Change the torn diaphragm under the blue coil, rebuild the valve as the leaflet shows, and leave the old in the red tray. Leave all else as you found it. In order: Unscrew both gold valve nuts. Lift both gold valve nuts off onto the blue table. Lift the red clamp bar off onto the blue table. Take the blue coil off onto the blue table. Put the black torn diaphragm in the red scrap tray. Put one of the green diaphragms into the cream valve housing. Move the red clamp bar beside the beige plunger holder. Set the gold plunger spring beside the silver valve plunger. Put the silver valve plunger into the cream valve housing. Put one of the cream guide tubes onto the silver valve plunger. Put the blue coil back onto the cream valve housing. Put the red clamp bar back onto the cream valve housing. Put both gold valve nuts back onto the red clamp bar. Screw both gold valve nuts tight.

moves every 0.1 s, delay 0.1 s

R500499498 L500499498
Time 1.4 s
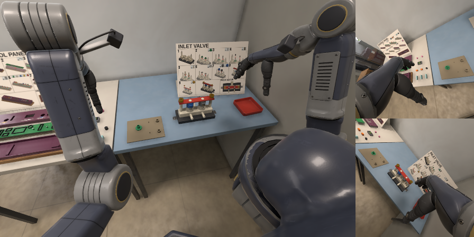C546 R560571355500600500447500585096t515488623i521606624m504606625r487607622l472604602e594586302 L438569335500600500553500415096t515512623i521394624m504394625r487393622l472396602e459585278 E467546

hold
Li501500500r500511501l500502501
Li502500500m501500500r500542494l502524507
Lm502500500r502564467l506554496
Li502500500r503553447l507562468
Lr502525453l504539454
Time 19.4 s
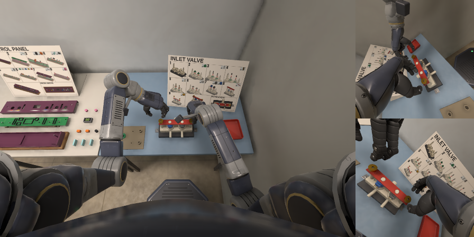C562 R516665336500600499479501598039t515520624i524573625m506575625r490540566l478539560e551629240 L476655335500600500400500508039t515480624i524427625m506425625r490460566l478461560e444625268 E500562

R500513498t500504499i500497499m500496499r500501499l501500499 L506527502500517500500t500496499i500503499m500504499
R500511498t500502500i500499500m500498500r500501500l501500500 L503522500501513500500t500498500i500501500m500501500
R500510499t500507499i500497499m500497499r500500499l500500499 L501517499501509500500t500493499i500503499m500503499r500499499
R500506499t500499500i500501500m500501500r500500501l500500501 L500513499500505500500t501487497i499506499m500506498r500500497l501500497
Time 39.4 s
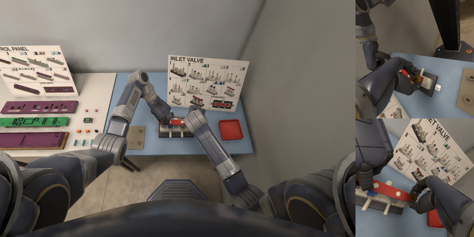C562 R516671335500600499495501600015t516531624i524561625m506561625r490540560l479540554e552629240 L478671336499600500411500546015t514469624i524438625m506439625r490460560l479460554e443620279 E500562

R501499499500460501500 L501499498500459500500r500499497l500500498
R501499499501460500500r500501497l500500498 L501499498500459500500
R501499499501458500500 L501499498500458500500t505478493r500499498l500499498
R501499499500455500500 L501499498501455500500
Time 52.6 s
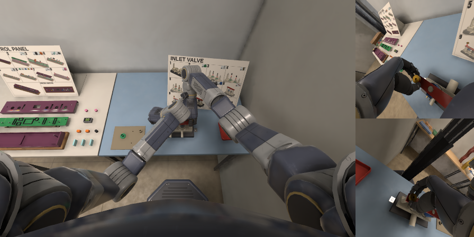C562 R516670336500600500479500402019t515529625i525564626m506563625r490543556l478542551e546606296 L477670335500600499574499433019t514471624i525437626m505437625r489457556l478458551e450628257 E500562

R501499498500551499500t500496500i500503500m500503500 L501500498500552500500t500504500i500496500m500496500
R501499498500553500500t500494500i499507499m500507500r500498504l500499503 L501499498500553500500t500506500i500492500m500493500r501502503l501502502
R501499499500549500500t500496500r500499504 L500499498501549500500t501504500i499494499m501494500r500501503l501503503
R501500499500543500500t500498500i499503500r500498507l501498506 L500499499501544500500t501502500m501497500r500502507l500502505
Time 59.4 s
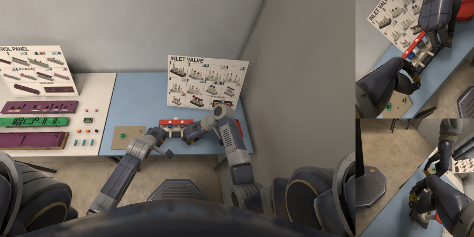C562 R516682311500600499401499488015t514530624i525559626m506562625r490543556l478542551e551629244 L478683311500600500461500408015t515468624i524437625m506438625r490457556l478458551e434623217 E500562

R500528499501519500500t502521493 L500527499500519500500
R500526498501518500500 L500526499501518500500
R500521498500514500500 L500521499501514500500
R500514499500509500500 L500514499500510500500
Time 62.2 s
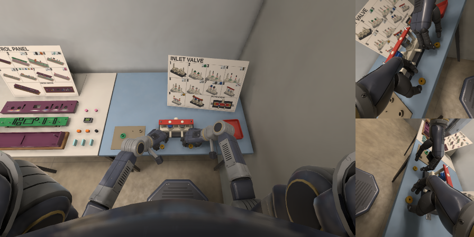C562 R516691311499600500402499521036t515521624i524573626m506572625r490540565l478539559e550629234 L477685311502600499441500419036t514479624i523427625m507428625r490461565l478460558e433624220 E500562

R501478499499513501500 L500454503499486497500t501502500i500498500m500498500e499499496
R501475499498516501500 L500458511498485497500l501501501e506503506
R500474500498517501500 L500466522498484496500
R500474500499517501500 L501480534498485496500
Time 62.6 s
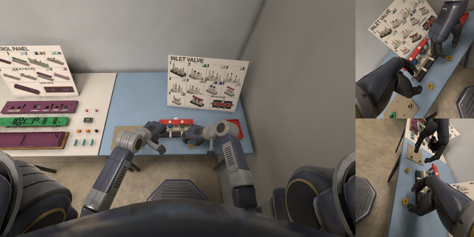C562 R516680311498600498409499542036t515521624i524573626m506572625r490540566l478539559e549628228 L477667316507600498461501408040t515481624i523426625m507426625r490460566l479461559e435625222 E500562

R500474501499517501500 L502491542499486497500
R500477503499517501500 L501496542499487497500
R500480505498517502500t500498500i500502499m500502500 L501500535499489498500
R500482509499517502500 L500506521500491498500
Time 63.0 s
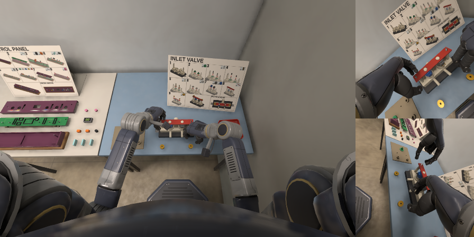C562 R516670312495600497424498564037t515521624i524573626m506573625r490540566l478539559e548627223 L478665333512599497480500402040t515481624i523425625m507426625r490460566l479461560e442629236 E500562

R500485511499517501500 L500510509500494499500
R499489514499517501500 L500507502
R499492519499517501500 L500502499501499500500
R499496522499517501500
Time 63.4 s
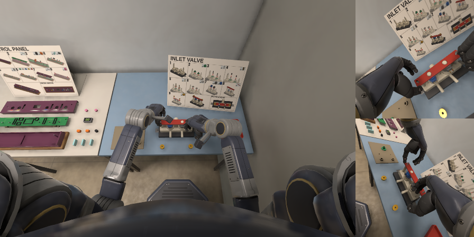C562 R516665319492600496443498582040t515519624i524574625m506574625r490540566l478539559e549627226 L478668336513599498485500401040t515481624i523425625m507426625r490460566l479461560e443629238 E500562

R499498524499517501500
R499499525499517502500
R499500525499517502500
R499501523499517501500
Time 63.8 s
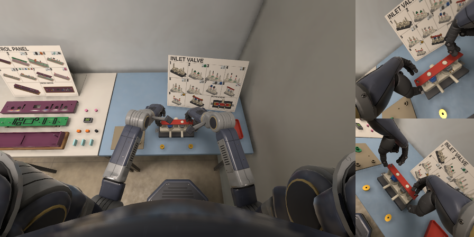C562 R516665332489599497469499595040t515519624i524574625m506574625r490540566l478539559e551629234 L478668336513599499485500401040t515481624i523425625m507426625r490460566l479461560e443629237 E500562

R499503520499516501500
R499506512499513501500 L500499499
R500508504500509501500
R500505499
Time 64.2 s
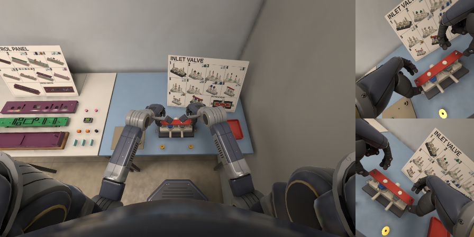C562 R515667336487599498485500599040t515519624i524574625m506574625r490540566l478539559e552629239 L478668336513599498485500401040t515481624i523425625m507426625r490460566l479461560e443629237 E500562

hold
hold
hold
R500506500 L500506499
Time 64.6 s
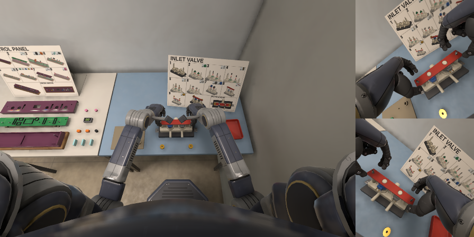C562 R515668336487599498486500599040t515519624i524574625m506574625r490540566l478539559e551629238 L478668336513599499485501401040t515481624i523425625m507426625r490460566l479461560e443629238 E500562

R500512500500501500500 L501511499499500500500
R500514499 L501513499
R500512499 L500512500
R500507499 L500507499
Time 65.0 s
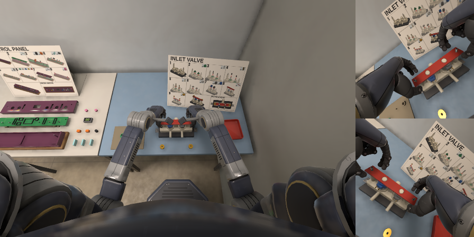C562 R515673336487599498487500599040t515519624i524574625m506574625r490540566l478539559e551629238 L478674336513599497485499401040t515481624i523425625m507426625r490460566l479461560e443629238 E500562

L500502499
hold
Rt500505500i500497500m500496500 Lt500495500i500504500m500504500
Rt500506500i500496500m500495500 Li500505500
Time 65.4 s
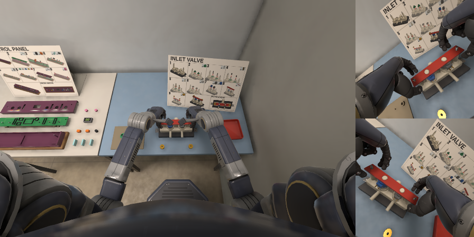C562 R515674336487599498487500599039t515520625i524574625m506574625r490540566l478539559e551629238 L479674336513599498485500401039t515480624i523426625m507426625r490460566l479461560e443629237 E500562

R500500499 Lt500495500i500505500m500504500
Rt500505500i500496500m500495500 Lt500496500i500505500m500504500
Rt500500499i500496500m500495500 Lt500496500i500505500m500504500
Rt500499500m500495500 Lt500496500i500505500m500504500
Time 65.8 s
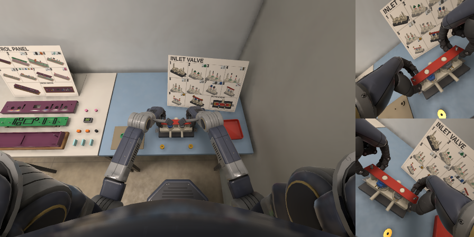C562 R515674336487599498487500599028t515525625i524569625m506567625r490540566l478539559e551629238 L478674336513599498485500401028t516475624i524432626m507432625r490460566l479461560e443629237 E500562

Ri500496500m500495500 Lt499501500i500501500m500504500
Ri500496500m500495500 Lm500504501
Ri500496500m500500499 Lm500505500
Rt500505499i499500500m500498499 Lt500494499i500504499m500501499
Rt501513497i499497499m500495498r500500498l501501498 Lt501486497i499508498m499504497r500500498l500500498
Rt502520495i498493498m499491497r500500497 Lt502479494i499511497m499507496r500500497
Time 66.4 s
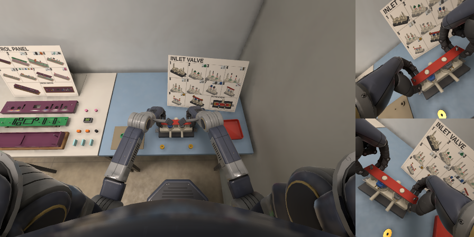C562 R515674336487599498487500599026t515524624i524566625m506564625r490540566l478539559e551629237 L479674336513599498485500401025t515475624i524433626m507436625r490460566l479461559e443629237 E500562

R501498499t502520494i499491497m499491496l501501497 L500498499t502479494i499511497m499508497l501500497
R500492500t501520494i499490497m499490496r500500497 L500493499r500500497
R500486500t501519495r500500497l500500498 L500486500i498512497r500500497l501499497
R500483499l500500498 L500483500m500508497
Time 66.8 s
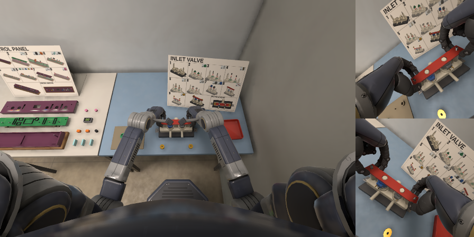C562 R515672336487599498487500599023t516526624i524566625m506563625r490540562l479540556e551629238 L478672336513599497486499401023t516473624i524434626m506436625r490460563l479461556e443629238 E500562

R500484499m500490496r500500497l500500498 L500484499r500500497l500500498
R500490499 L500489499r500499497l500500498
Rr500500497l500501498
R500499499500500501500 Lt500481495r500499497l500499498
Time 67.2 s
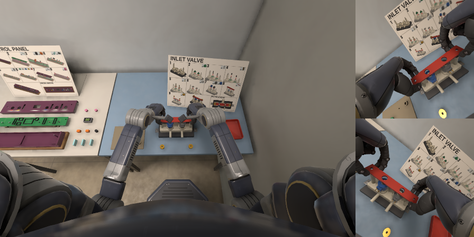C562 R515667336487599498487500599023t516526624i524565625m506563625r491540559l479540554e552629239 L478667336513599498486500401023t516473624i523434626m506436625r490460559l479460554e443629238 E500562

hold
Rt500519494r499501498l500501498
R500499498 L500499497t501481494r500499499l500499499
R501499489 L500499488
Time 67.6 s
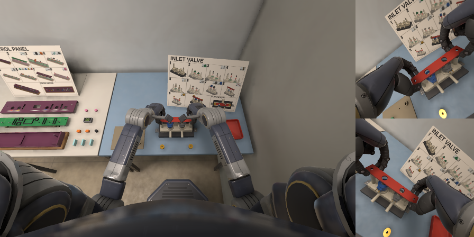C562 R515667336486599498487500599023t515526624i524565625m506563625r490541557l478541552e551629238 L478667336513599498486500401023t515473624i523434626m506436625r490459557l478459552e443629238 E500562

R501498478r500502499 L501499477
R501498465 L501498465r499499499
R500499456e491492455 L500499456
R500506456e490488454 L500506456
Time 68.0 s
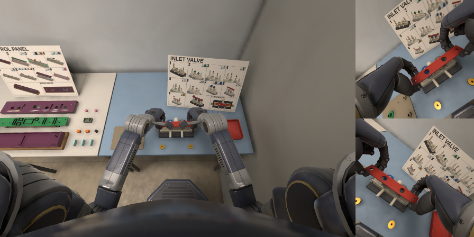C562 R515667322486599498487500599023t515526624i524565625m506563625r490543556l478542551e549627223 L478667322513599498486500401023t515473624i523434626m506436625r490458556l478458551e437627226 E500562

R501516463500499500500 L500516462
R501530476 L501530476500499499500
R501541489 L501542489
R500545496 L500545496499500500500
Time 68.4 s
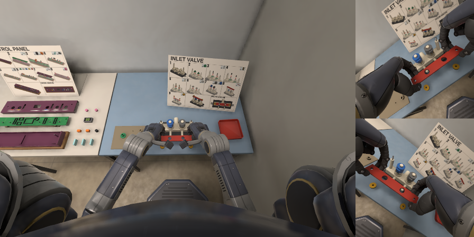C562 R515677313486599498486500599023t515526624i524565625m506563625r490543556l478542551e547623213 L479677312514599498487500401023t515473624i523434626m506436625r490458556l478458551e432623218 E500562

R500542499 L500542499
R501531499 L500531500
R500521499 L500520499
R500513499 L500513498
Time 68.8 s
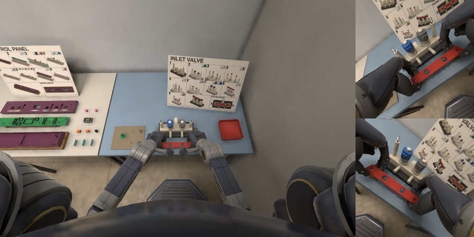C562 R515694311486599498486500599023t515526624i524565625m506563625r490543556l478542551e547624214 L479694311514599497486499401023t515473624i523434626m506436625r490458556l478458551e433624219 E500562

R500509499t499514496i499493498m500493497 L500510498t500486496i499509498m500506498r500499500
R500505499t500505499i500498499m500497499 L500505499t500495499i500503499m500502499r500499500
R500502499t500499500i500501500m500501500 Lt500501500i500499500m500499500r500501500
Rt500498500i500502500m500502500 Lt500502500i500498500m500498500r500501500
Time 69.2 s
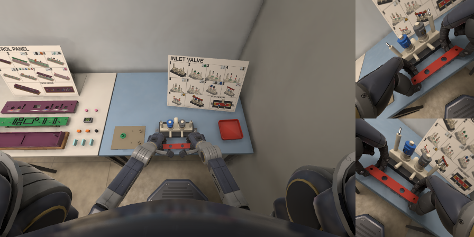C562 R515697312486599498486500599024t515525624i524566625m506563625r490543556l478542551e547624215 L479697311514599497486499401024t515474624i523433626m506436625r490457556l478458551e433624219 E500562

Rt500497500i500503500m500503500 Lt500503500i500497500m500497500
Rt500496500i500504500m500504500 Lt500504500i500496500m500496500
Rt500494500i500506500m500509500r500500503l501498502 Lt500506500i500493500m500492500r500500503l500501501
Rt500497500r500499504l501498505 Lt500504500i500495500r500501504l501502505
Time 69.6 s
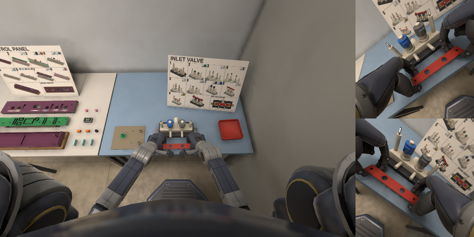C562 R515697312486599498486500599032t515522624i524570625m506567625r490543556l478542551e547624215 L479697311514599497486499401032t515478624i523429626m506432625r490458556l478458551e433624219 E500562

Rr500498507l500499504 Lr500501508l500501504
Ri500502500r500499504l500499503 Lr500501506l500501503
Rr500500504 L500498499l500500502
Rr500500502l500500502 L500488499r500500502
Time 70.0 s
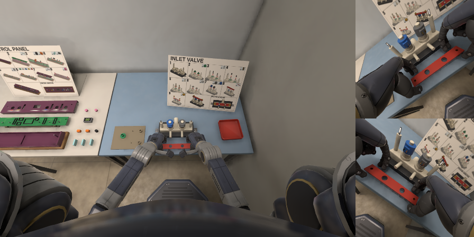C562 R515697312486599498486500599040t515519624i524574625m506574625r490541562l478539556e547624215 L479696311514599497486499401040t515481624i523425626m506426625r490460564l478460556e433624219 E500562

Rr500500502l500500502 L500476499501502501500r500500502l501500502
Rr500500502 L501462499501505502500
R500498499r500500502l500500502 L500452500501508502500l500500502
R500489499 L498448501501510503500e493499502
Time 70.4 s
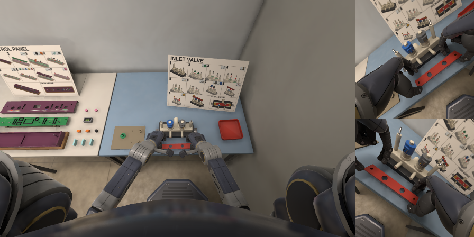C562 R515697312486599498486500599040t515519624i524575625m506574625r490541565l478539558e547624215 L479684311512599498481500402040t515481624i523425626m506426625r490460566l479460558e431623217 E500562

R500479499500499499500r500499501 L495449502500512503500l500500501
R500468500501494499500l501500501 L484455509501513503500
R499459500501488498500 L471465516501513504500
R498455502501485497500 L461480522501512504500l501501501
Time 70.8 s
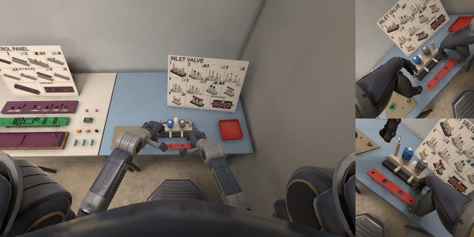C562 R515686312487599498480499598040t515519624i524575625m506574625r490540566l479539559e549623213 L473663314507600498464501407040t515481624i523425626m506426625r490460566l478460559e433624221 E500562

R495456505501485497500t500497500i500503500m500504500 L456492525501511503500
R488463510501484498500 L454498526501511503500
R482472516501484498500t500497500 L455500525501510503500
R475482523501484497500m500501500 L464500520501508502500
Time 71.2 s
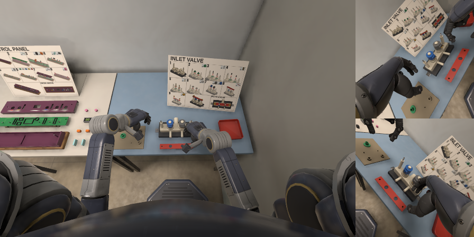C562 R512669315492600498457499590045t515517624i524577625m506578625r490540566l479539560e551626222 L454660326502600499449500414040t515481624i523425626m506426625r490460566l479461560e443628234 E500562

R469491527501484497500 L474500514501506502500
R465496529502484498500 L486500506
R465498530502485498500 L496499501500501501500
R469500527502487498500
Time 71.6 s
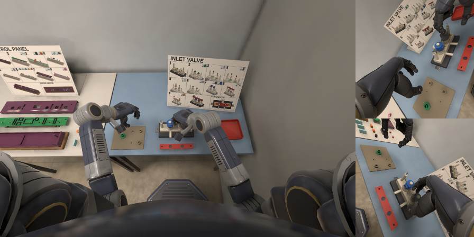C562 R498665327497600498437500577046t515516624i524577625m506578625r490540566l479539560e552629245 L445660331501600499443500418040t515481624i523425626m506426625r490460566l479461560e447629241 E500562

R474502522502489499500
R484508513501491500500
R493512506501493500500
R498509501
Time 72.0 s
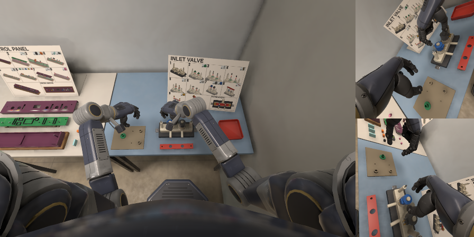C562 R489668336500600499425500566046t515516624i524577625m506578625r490540566l479539560e551628256 L445660331500600499443500418040t515481624i523425626m506426625r490460566l479461560e448629241 E500562

R501503499501499500500
hold
hold
R500507499 L500500499
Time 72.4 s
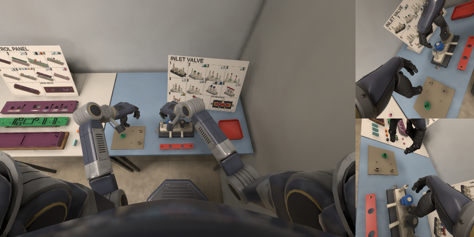C562 R489669336500600500423500564046t515516624i524577625m506578625r490540566l479539560e551628256 L445660331500600499443500418040t515481624i523425626m506426625r490460566l479461560e447629241 E500562

R500514499
R501517498
R501515498
R501509499
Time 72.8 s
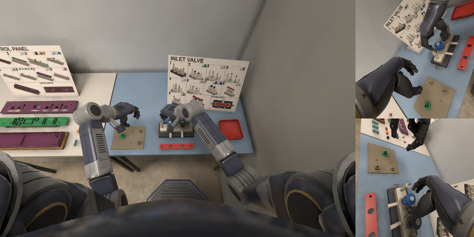C562 R489676336500600500424500564046t515516624i524577625m506578625r490540566l479539560e551628255 L445660331500600499443500418040t515481624i523425626m506426625r490460566l479461560e447629241 E500562

hold
hold
Rt500504500i500497500m500496500
Rt500505500i500496500m500495500
Ri500496500
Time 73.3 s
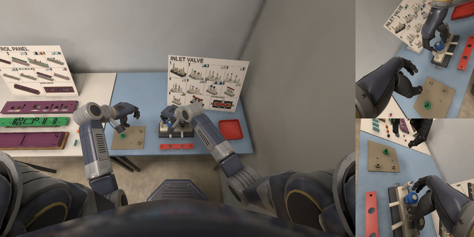C562 R489677336500600500424500564043t515518624i524576625m506576625r490540566l479539560e551628255 L445660331500600499443500418040t515481624i523425626m506426625r490460566l479461560e447629241 E500562

R500500499t500504500i500496500m500495500
Rt500504500i500496500m500495500
Ri500496500m500495500
Rt500504500i500496500m500495500
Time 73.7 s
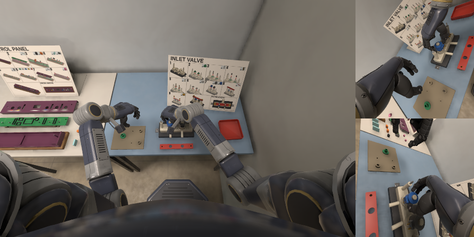C562 R489677336500600500424500564032t515523624i524570625m506569625r490540566l479539560e551628255 L445660331500600499443500418040t515481624i523425626m506426625r490460566l479461560e447629241 E500562

Rt500498500i500496500m500495500
Ri500496500m500501500
Rt500503499i499500500m500499499
R501498499t501511498i499499500m500498499r500500498l500500499
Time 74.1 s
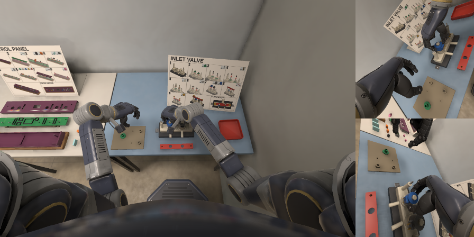C562 R489677336500600500424500564031t515521624i524567625m506567625r490540566l479539560e551628255 L445660331500600499443500418040t515481624i523425626m506426625r490460566l479461560e447629241 E500562

R501491499t501513498i499497499m500495498r500500497l500500497
R501483499500501500500t500508499m500495499
R500479499t500508498i500494498m500494498r500500497
R501477499r500500497l501501498
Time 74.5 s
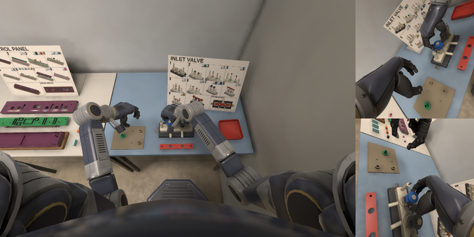C562 R489672336500600500424500565028t515524624i523568625m506567625r490540563l479539557e551628256 L445660331500600499443500418040t515481624i523425626m506426625r490460566l479461560e447629241 E500562

R505477497t500511498m500494498l501501498
R512479495t500513497i499495499r500500497l501501498 L502499499t500501500i500499499m500498500
R526487490t501514497r500500497l500500498 L512499500500498500500
R539494486i499494499m499493498l500500498 L524499502501497500500i500499500
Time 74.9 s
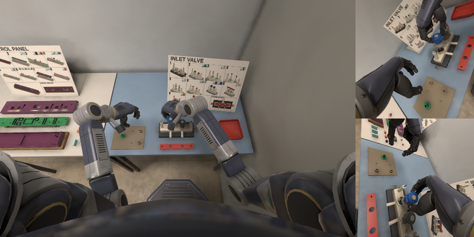C562 R493663335500600500424500565028t515524624i524567625m507567625r490540560l479540555e552628252 L445660331500600499443500418041t515481624i523425625m506425625r490460566l479461560e447629240 E500562

R546498482r500501497l500500498 L538499504501495500500
R549500482i499493498l500501498 L548499505500493500500
R550500482 L551500505500493500500
R549501482 L551500506501493500500
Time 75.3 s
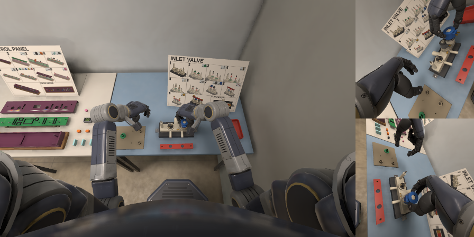C562 R515662327499600501424499565027t515524624i524567625m506566625r491541557l479541552e551629238 L465660333500600499451499413042t515482624i523424626m506424625r490460566l479461560e444629238 E500562

R548507483t500513497r499501499l500501499 L551504507501492500500
R545514484 L548511506500492500500
R534527487 L538524504500492500500
R522541491r500502499 L526535502501491500500
